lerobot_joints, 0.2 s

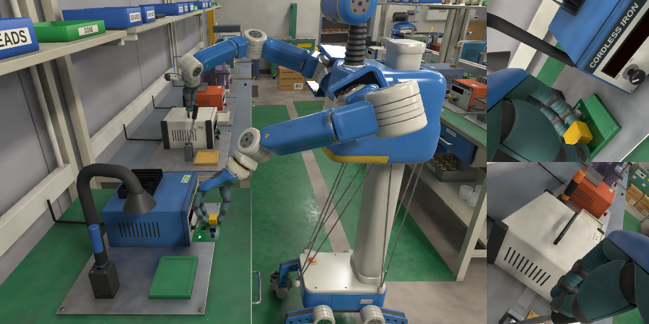R joints 103 44 -96 76 -97 103 -40, 661 -201 241, 14 0 -99, 0 -100 0, 0, tips 15 41 124, 22 51 126, 4 49 125. L joints 60 107 -77 125 50 -45 52, 500 442 140, 5 25 -97, -100 1 -5, 19, tips 15 -29 124, 22 -63 125, 4 -64 125. Torso joints 588. Base. Camera 396 1168 655, 3 -90 -44, -100 -2 -2
{"right_j1.pos": 103.0, "right_j2.pos": 44.3, "right_j3.pos": -96.4, "right_j4.pos": 75.9, "right_j5.pos": -97.2, "right_j6.pos": 102.6, "right_j7.pos": -40.1, "right_grip.pos": 0, "right_thumb_x.pos": 14.9, "right_thumb_y.pos": 41.2, "right_thumb_z.pos": 124.3, "right_index_x.pos": 21.5, "right_index_y.pos": 51.0, "right_index_z.pos": 125.9, "right_middle_x.pos": 3.9, "right_middle_y.pos": 49.5, "right_middle_z.pos": 125.1, "left_j1.pos": 60.1, "left_j2.pos": 107.4, "left_j3.pos": -77.4, "left_j4.pos": 124.5, "left_j5.pos": 50.5, "left_j6.pos": -44.8, "left_j7.pos": 52.3, "left_grip.pos": 20, "left_thumb_x.pos": 14.9, "left_thumb_y.pos": -29.2, "left_thumb_z.pos": 124.3, "left_index_x.pos": 21.5, "left_index_y.pos": -63.1, "left_index_z.pos": 124.9, "left_middle_x.pos": 4.2, "left_middle_y.pos": -63.7, "left_middle_z.pos": 125.3, "t1.pos": 587.5, "forward.pos": 0.0, "left.pos": 0.0, "turn_left.pos": 0.0}

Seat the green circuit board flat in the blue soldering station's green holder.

{"right_j1.pos": 103.0, "right_j2.pos": 44.3, "right_j3.pos": -96.4, "right_j4.pos": 75.8, "right_j5.pos": -97.2, "right_j6.pos": 102.6, "right_j7.pos": -40.1, "right_grip.pos": 0, "right_thumb_x.pos": 15.8, "right_thumb_y.pos": 44.7, "right_thumb_z.pos": 123.4, "right_index_x.pos": 21.1, "right_index_y.pos": 48.0, "right_index_z.pos": 124.8, "right_middle_x.pos": 3.9, "right_middle_y.pos": 49.0, "right_middle_z.pos": 124.9, "left_j1.pos": 57.1, "left_j2.pos": 104.3, "left_j3.pos": -79.1, "left_j4.pos": 115.0, "left_j5.pos": 50.6, "left_j6.pos": -38.3, "left_j7.pos": 48.5, "left_grip.pos": 5, "left_thumb_x.pos": 15.9, "left_thumb_y.pos": -41.6, "left_thumb_z.pos": 120.8, "left_index_x.pos": 21.2, "left_index_y.pos": -56.5, "left_index_z.pos": 122.9, "left_middle_x.pos": 4.3, "left_middle_y.pos": -59.9, "left_middle_z.pos": 123.8, "t1.pos": 587.5, "forward.pos": 0.1, "left.pos": 0.0, "turn_left.pos": 0.0}
